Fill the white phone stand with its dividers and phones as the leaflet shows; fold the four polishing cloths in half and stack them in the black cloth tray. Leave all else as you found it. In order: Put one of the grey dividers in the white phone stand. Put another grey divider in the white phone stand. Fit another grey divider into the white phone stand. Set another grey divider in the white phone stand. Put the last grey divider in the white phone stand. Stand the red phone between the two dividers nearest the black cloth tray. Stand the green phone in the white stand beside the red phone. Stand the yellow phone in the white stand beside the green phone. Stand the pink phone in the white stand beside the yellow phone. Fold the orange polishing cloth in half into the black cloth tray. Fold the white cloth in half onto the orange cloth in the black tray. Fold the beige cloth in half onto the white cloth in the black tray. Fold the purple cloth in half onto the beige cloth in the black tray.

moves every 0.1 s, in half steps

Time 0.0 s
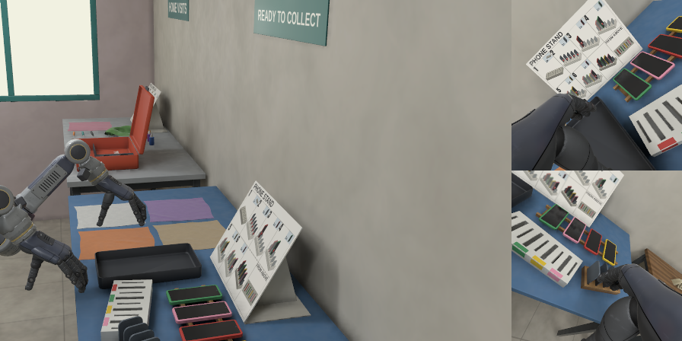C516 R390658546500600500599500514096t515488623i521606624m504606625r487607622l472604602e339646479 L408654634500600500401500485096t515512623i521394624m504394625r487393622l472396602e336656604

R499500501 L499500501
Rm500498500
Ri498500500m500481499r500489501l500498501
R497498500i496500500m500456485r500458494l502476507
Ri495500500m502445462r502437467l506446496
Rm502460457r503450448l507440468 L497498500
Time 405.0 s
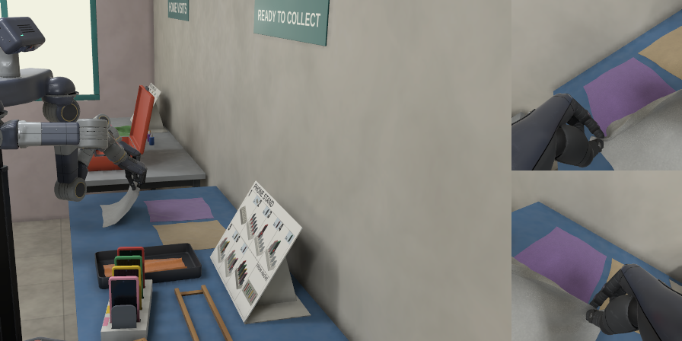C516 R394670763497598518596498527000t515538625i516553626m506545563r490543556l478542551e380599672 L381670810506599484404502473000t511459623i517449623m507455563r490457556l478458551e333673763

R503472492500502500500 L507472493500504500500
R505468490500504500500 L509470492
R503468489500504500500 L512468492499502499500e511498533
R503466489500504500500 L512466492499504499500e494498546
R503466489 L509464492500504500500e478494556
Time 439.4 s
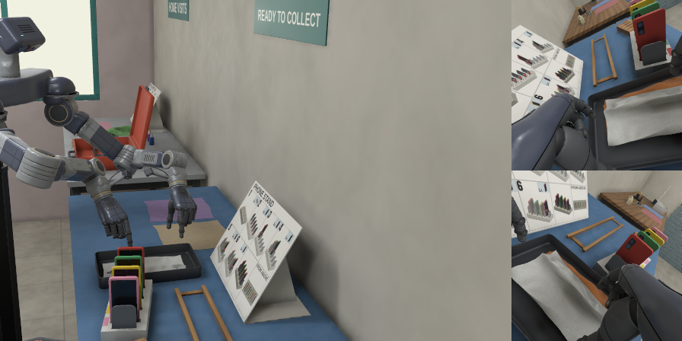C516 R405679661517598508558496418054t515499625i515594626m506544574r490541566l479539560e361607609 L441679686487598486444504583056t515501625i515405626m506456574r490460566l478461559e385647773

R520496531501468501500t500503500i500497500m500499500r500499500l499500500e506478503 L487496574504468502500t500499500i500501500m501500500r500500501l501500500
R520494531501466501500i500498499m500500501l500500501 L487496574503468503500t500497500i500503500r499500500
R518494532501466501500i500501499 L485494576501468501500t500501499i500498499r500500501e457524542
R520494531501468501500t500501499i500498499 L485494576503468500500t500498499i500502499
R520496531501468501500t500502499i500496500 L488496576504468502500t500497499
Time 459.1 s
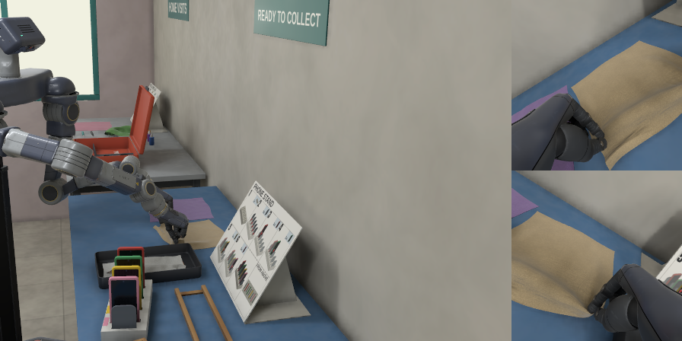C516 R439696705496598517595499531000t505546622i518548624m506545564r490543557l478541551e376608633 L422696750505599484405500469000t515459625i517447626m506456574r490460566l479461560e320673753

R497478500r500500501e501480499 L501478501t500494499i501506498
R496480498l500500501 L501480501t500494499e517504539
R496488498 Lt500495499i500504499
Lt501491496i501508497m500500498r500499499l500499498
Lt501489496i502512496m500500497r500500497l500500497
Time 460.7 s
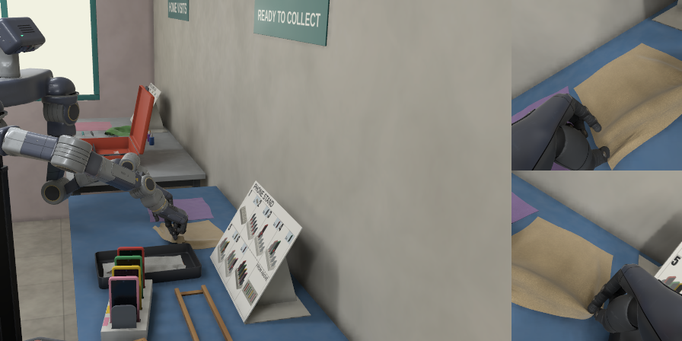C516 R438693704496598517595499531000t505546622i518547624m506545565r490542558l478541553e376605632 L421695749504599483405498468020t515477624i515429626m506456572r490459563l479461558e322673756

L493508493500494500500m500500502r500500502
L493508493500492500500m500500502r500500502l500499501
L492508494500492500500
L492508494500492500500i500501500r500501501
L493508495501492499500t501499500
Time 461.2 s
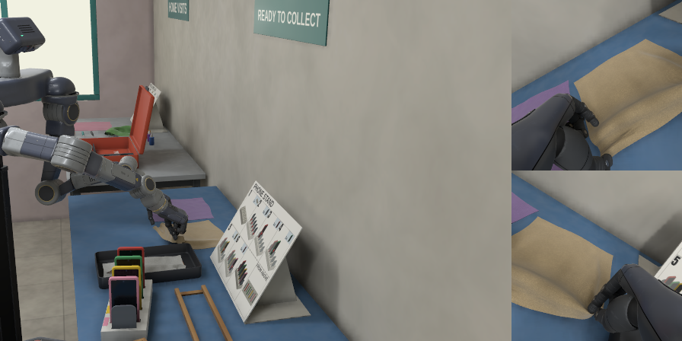C516 R438693704496598517595499531000t505546622i518547624m506545565r490542558l478541553e376605632 L420697747505598483408498461029t514483624i515423626m506456574r490459565l478461559e318672749

L496510498501494499500
L497510497500496500500
L497508497
L497508500
L499508501
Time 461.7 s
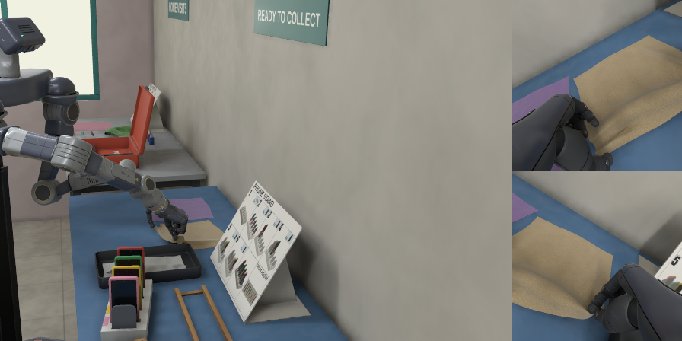C516 R438693704496598517595499531000t505546622i518547624m506545565r490542558l478541553e376605632 L419700746506599484409498458028t515482624i515424626m506456574r490460566l478461559e317671745

L500506500
L499506499
L497506500
L497506500
L499504501
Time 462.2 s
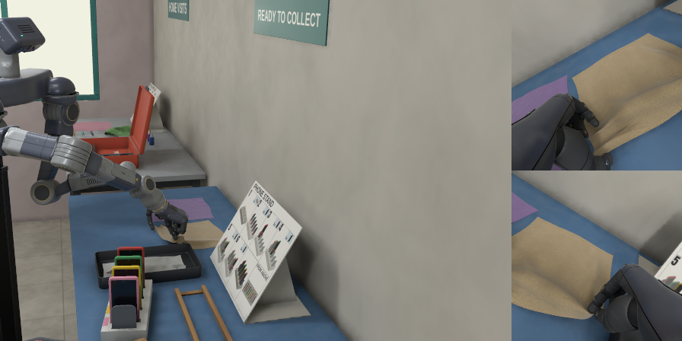C516 R438693704496598517595499531000t505546622i518547624m506545565r490542558l478541553e376605632 L419701746506599484409499458028t515482624i515424625m506456574r490460566l478461559e316671745

Li500501500
hold
L497504500
L497504500
hold
L497504500500500500500
L497504500501500499500
L497504500t500495500i500505500
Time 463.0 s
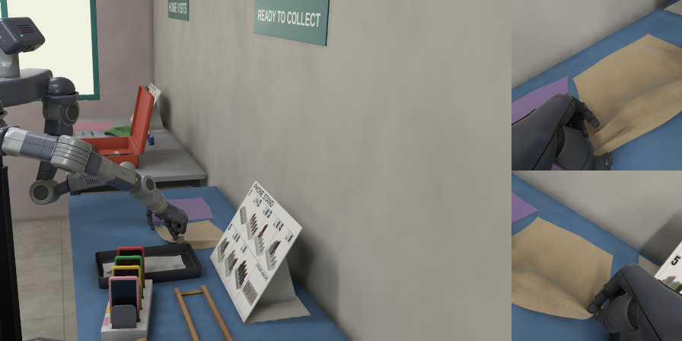C516 R438693704496598517595499531000t505546622i518547624m506545565r490542558l478541553e376605632 L419701746508599485409500458027t515482624i515424625m506456574r490460566l478461559e315671744

L501504501500500500500
L503504503
L504506504t500494500i500506500
L507506505i500506500
L507506505i500506500
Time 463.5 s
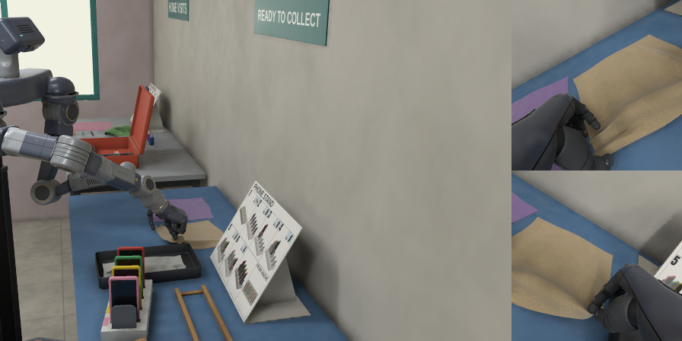C516 R438693704496598517595499531000t505546622i518547624m506545565r490542558l478541553e376605632 L420701747507599484409500458025t515483625i515430626m506456574r490460566l478461559e317671746

L507506505t500492500i500506500
L506506503t500492499i500506499e504500499
L506506503i500507499e503500497
L506506503t500491499i500507500e503502503
L507506505e504502507
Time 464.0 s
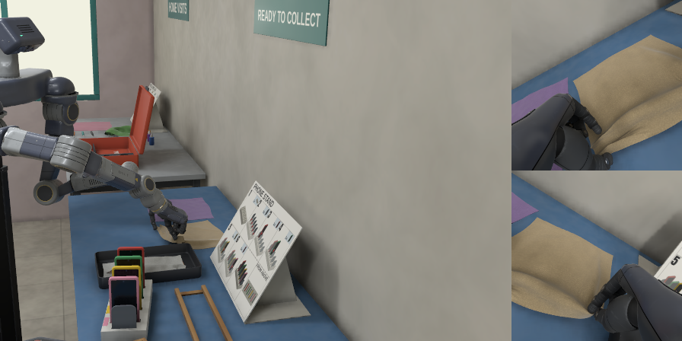C516 R438693704496598517595499531000t505546622i518547624m506545565r490542558l478541553e376605632 L422701747507599484409500458020t515482625i515438626m506456574r490460566l478461559e318672747

Li501505500e503502506
L504506504t500493500i501506500
Lt500492500i501506500
L504506502t500491499i501506499
Lt500489499i501507499
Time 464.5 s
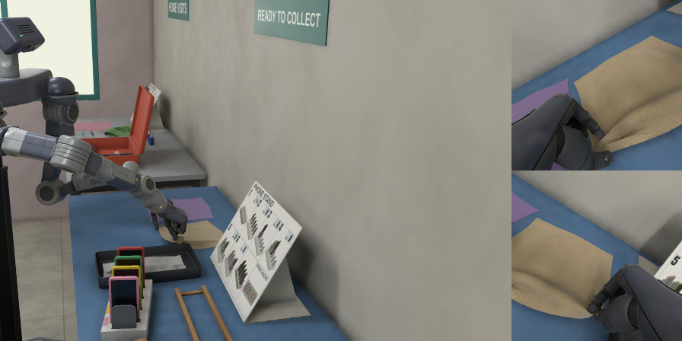C516 R438693704496598517595499531000t505546622i518547624m506545565r490542558l478541553e376605632 L423701748507598484409500458013t515480626i517447626m506456574r490460566l478461559e320672750

Lt500487499
L504506504i500504499
Lt500488499i500503499
Lt500487498
L503508503t500486499
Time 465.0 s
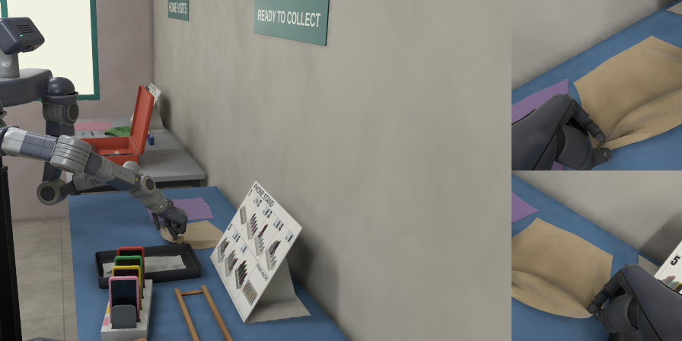C516 R438693704496598517595499531000t505546622i518547624m506545565r490542558l478541553e376605632 L423701748507599484409500458005t515474626i517452624m506456574r490460566l478461559e320673751

Lt500486498
Lt500485498
Lt500484498
Lt500484498i499497501
Lt500482497
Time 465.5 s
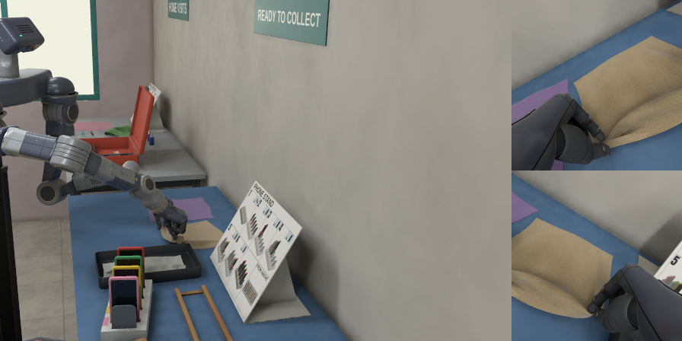C516 R438693704496598517595499531000t505546622i518547624m506545565r490542558l478541553e376605632 L423701748507598484409500458002t515470627i517450625m506456574r490460566l478461559e320673751

Lt500483497
Lt501480495i501507498m500500499
Lt502476492i503515494m500500497r500500497l501500497
Lt502471490i503519492
Lm500500497r500500497
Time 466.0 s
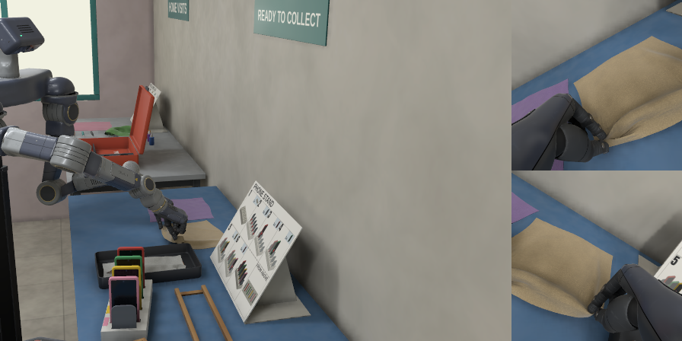C516 R438693704496598517595499531000t505546622i518547624m506545565r490542558l478541553e376605632 L423701748507598484409500458000t515466627i519450626m506456572r490460563l479461557e320673751

Lt502473490i501518492m500500497r500500497l500500498
Lt502471491i501518492m500500497r500500497l500500498
Lm500500497r500500497l500499498
Lm500500497r500500497l501499498
Lm500500497l500499498
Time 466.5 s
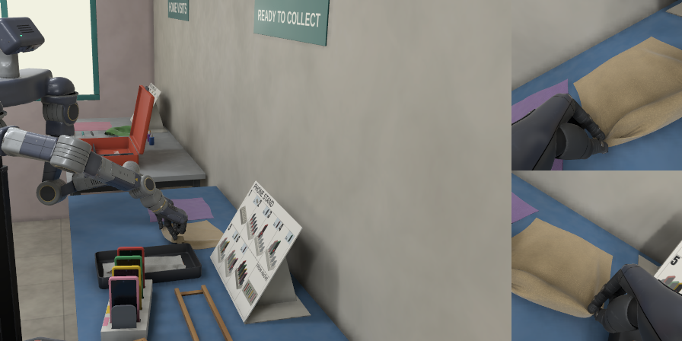C516 R438693704496598517595499531000t505546622i518547624m506545565r490542558l478541553e376605632 L423701748507598484409500458000t514465627i517450625m506456566r490460559l479460554e320673750

Lm500500497r500499498l500499498
L501506504t503470490i503519491m500500497l500499498
L501502504500502500500m500499498
L501498504i503520491r499499499l500499499
L501494504501502499500t503473491
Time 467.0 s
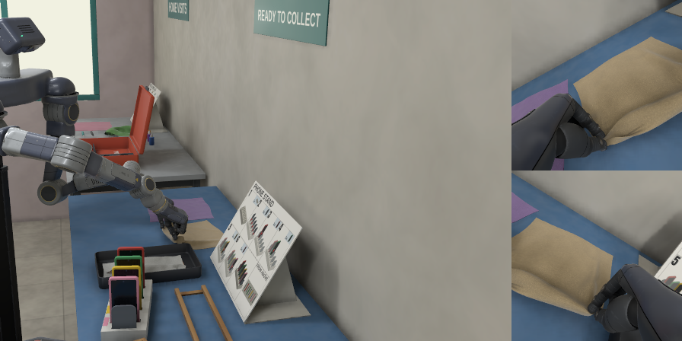C516 R438693705496598517595499531000t505546622i518547624m506545565r490542558l478541553e376605632 L423701748507598484409500459000t514461626i517449626m506455563r490459557l478458551e320673751

L499488501501504499500r499499499
L497484500500506500500t503480494i502516494r500498499
L497482500500506500500t502484496i501511496
L499482499500506500500
L497482500500508500500t502484495
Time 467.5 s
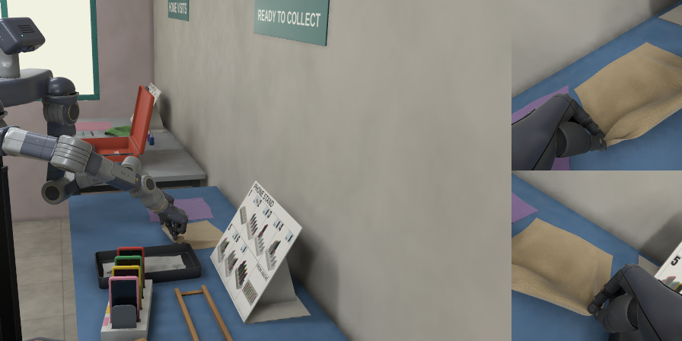C516 R438693704496598517595499531000t505546622i518547624m506545565r490542558l478541553e376605632 L423697748506599484407500464000t513461626i517448626m506455563r490457556l478458551e322674757

L497480500500508500500
L497480500500508500500r500500501l500501500
L497484500500506500500e510500526
L497492500e504500507
L497496497
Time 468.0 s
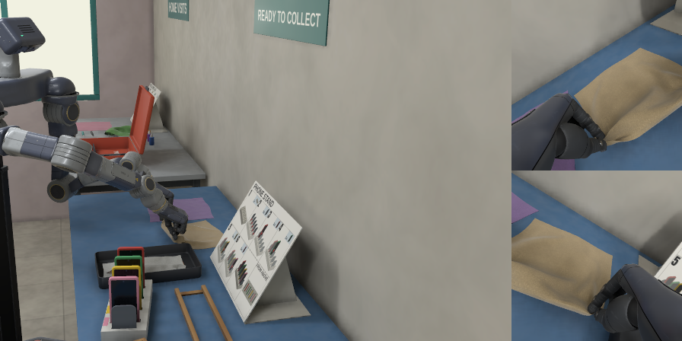C516 R438693705496598517595499531000t505546622i518547624m506545565r490542558l478541553e376605632 L423693748505599484405500469000t513462626i517449625m506455563r490457557l478459551e325674764

Lm500500501
hold
hold
hold
R500492500 L500494500
R500484500500500503500 L501486501500502500500
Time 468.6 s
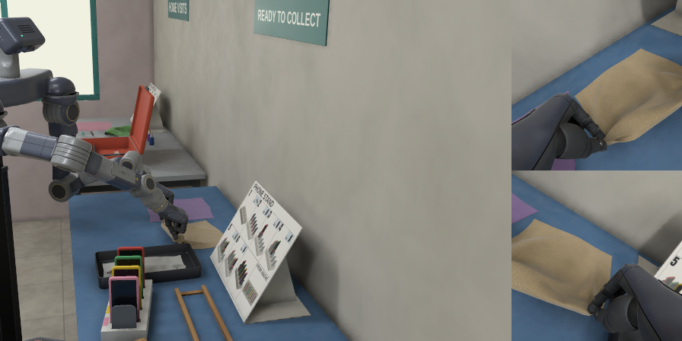C516 R438692704495598517595499531000t505546622i518547624m506545565r490542558l478541553e376604632 L423692748505599484405500469000t513462626i517449625m506455564r490457557l478459551e326674766

R500476500 L504478504
R501470501500502500500 L506472503
R501464501 L506464503
R501458501500502500500 L507458505499502499500
R501456501500502500500e499468499 L510454505499504499500e549482550
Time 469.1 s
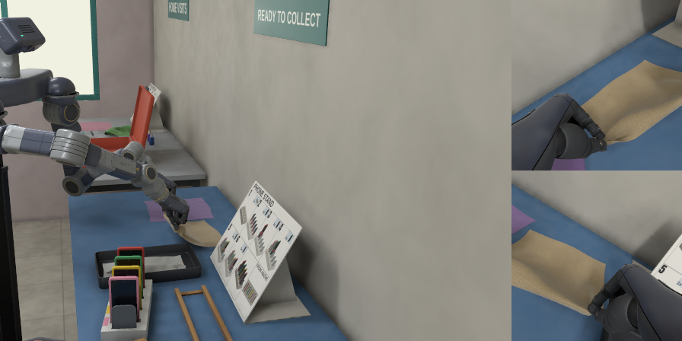C516 R439683705495598517596500529000t505546622i518547624m506545565r490542558l478541553e376599631 L425683749505598483404500471000t513462626i517449625m506455564r490457557l478459551e335671779

R503454500500502500500 L510454505
R503452500500504500500 L508452503500504500500
R499452499500504500500 L508452500500504500500
R497452497500504500500 L508452500500504500500
R497452494500506500500e496466498 L508452500500506500500
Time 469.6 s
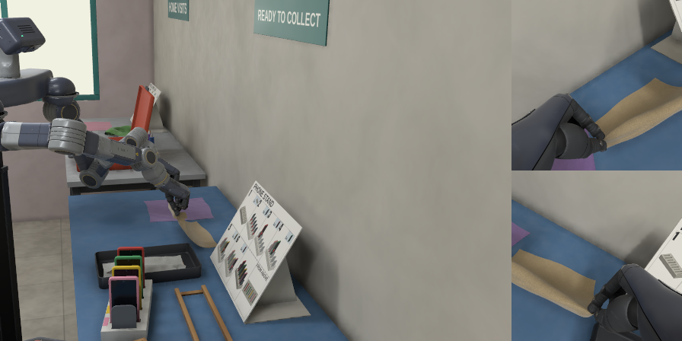C516 R440670704496598517597500526000t505546622i518547624m506545565r490542558l478541553e375591629 L428670750505598483403500474000t513462626i517449625m506455564r490457557l478459551e348666789

R496452496500508500500 L509452498500508500500
R495452494500508500500 L509452498500508500500
R493454493500508500500 L507452496500508500500
R493452490500510500500 L507452493500510500500e543466520
R491452490500512500500 L509454492500512500500e542466519
